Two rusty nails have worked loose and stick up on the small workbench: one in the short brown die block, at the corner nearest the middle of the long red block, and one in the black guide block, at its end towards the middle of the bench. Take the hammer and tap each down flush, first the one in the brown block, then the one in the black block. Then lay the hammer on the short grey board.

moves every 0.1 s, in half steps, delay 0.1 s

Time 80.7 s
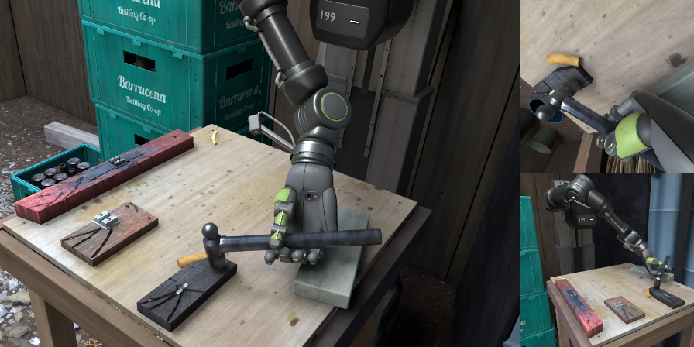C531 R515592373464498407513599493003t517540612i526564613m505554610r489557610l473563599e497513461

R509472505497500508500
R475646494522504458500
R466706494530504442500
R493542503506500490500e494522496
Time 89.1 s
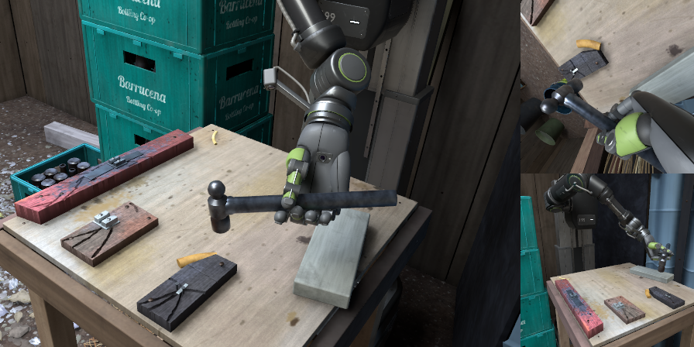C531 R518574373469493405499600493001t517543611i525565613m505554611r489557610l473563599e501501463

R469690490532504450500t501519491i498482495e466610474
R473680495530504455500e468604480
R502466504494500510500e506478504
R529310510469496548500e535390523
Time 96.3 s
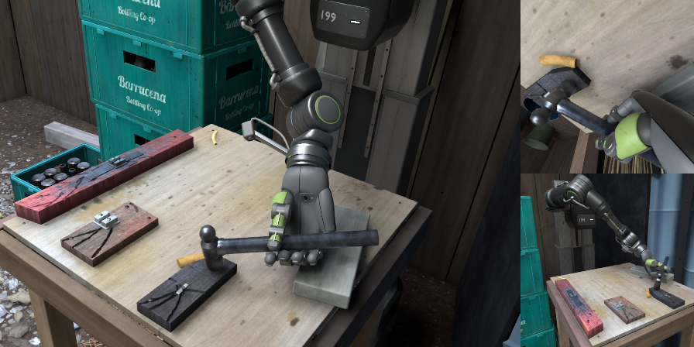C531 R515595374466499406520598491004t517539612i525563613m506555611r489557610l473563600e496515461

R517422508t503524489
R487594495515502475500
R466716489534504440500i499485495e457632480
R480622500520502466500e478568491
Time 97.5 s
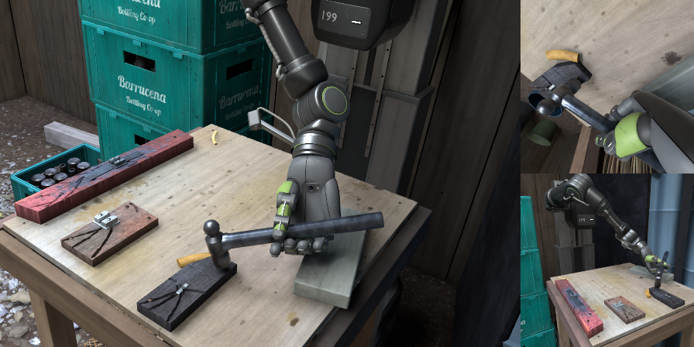C531 R515596374466500406522597492004t516538612i525562613m506555611r489557610l472563600e495516461

R531324510473496546500e535398519
R510456506494500512500e512476506
R481626493520502466500e475572485
R467714491534504442500e460628481
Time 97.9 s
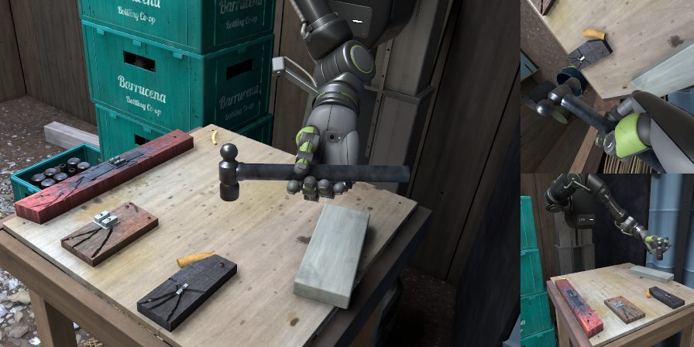C531 R520572376470482406501598480004t517540612i525564613m506555610r489557610l472562599e500501464

R485606501518502472500e479564492
R510436506491498518500e509460505
R523398511485496525500t507529487i499491497l500496500e516438506
R512446506493500512500t504525489i498486496l500497500e511468504
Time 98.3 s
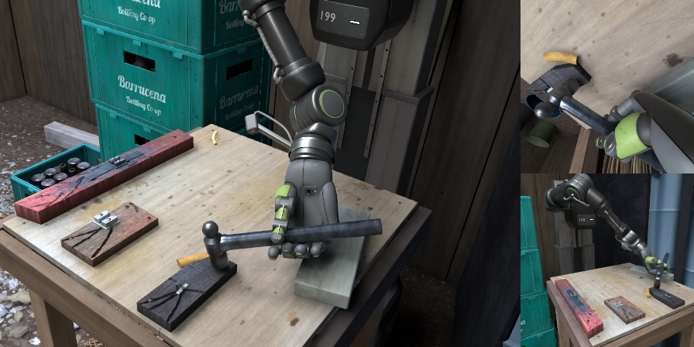C531 R516591374467496406517598490004t517539612i525563613m506555610r489557610l473562599e496512462

hold
Rt503524489
hold
hold
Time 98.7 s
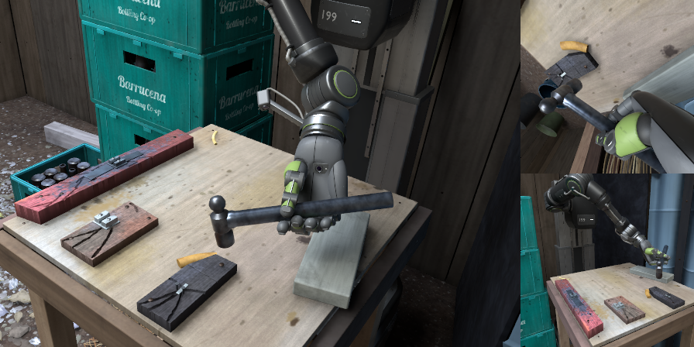C531 R517585375467492406513598487003t518541612i523565613m506555610r489557610l473561599e498508462

R504482503499500507500
R505468502499498512500
R509452500499498516500
R509442500498500519500
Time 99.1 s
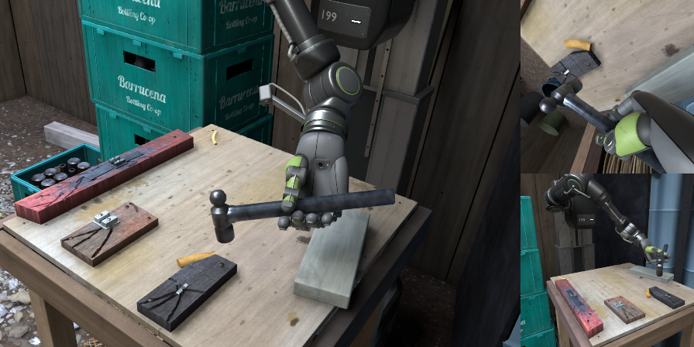C531 R518582375468490406509599486003t518541612i523565613m506555611r489557610l473561599e498506462

R509444500497500517500
R504478500502500508500t502522489i500483495
R488604494522502476500e489554485
R474710492539502451500e475622474
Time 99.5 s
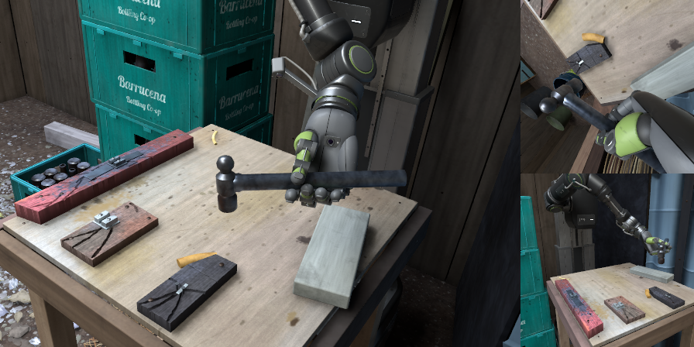C531 R519573375470486406500599486003t518541612i524565613m506555610r489557610l473561599e501501463

R491584500516500482500e489542492
R514360507474498534500t501521490e522416518
R528306513466496545500t504523489i498488496l500497500e530388526
R517400512t502520490i498484495l500498500
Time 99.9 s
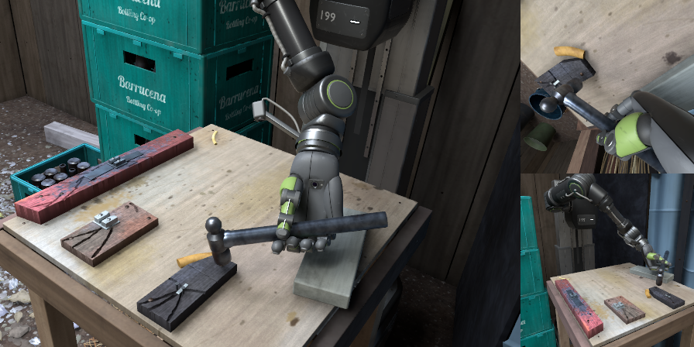C531 R517584373469496405508599493002t518542611i525565613m506555611r489557610l473562599e500506462

R493578499516502482500
R470714488539504446500t501519491e467628472
R482638495524502467500e480576485
R510412506484498523500e514446511
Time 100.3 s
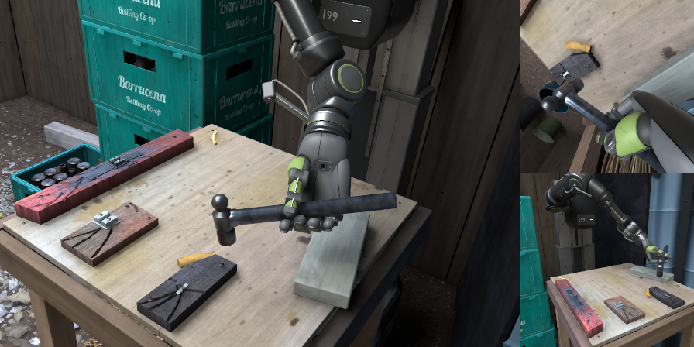C531 R517591373468502405514599497001t518543611i524565613m506555610r489557610l472561599e499511461

R531304514467496547500t505525488i500491497l500496500e529388524
R520364510475498532500t502519491i499482495l499498500e522428518
R499526503504500494500e497516495
R474680488532504456500i499482495e472600478
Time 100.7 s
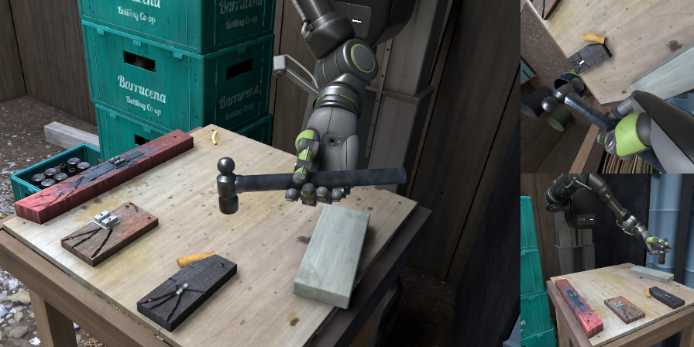C531 R520571375471485406498599485001t517543611i524566613m506555611r489557610l472562599e502500464

R474688492534504455500e473608480
R500490504499500503500l501500500e501492502
R525318515470496543500t505524488i499487496l501496499e526392523
R527324510468496540500t504523489i499484495e526404523
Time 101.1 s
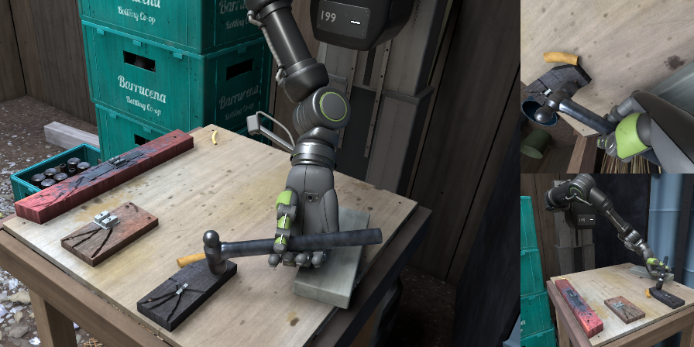C531 R516593373468503405514599498002t516541611i525564613m506555611r489557610l472563600e499512461

R509454505492500511500t503521490l499499500e510478506
R483624492521502470500l499502500e480572481
R471718490540504448500e468626475
R489584501515502480500e487546491
